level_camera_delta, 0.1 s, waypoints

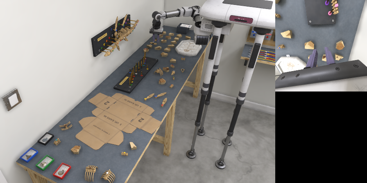R 153 909 1978, 1 100 4, -96 0 27, 25. Base. Camera 1062, -1 60 80, 100 1 0

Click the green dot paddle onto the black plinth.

R606519600505510498500 B500500500
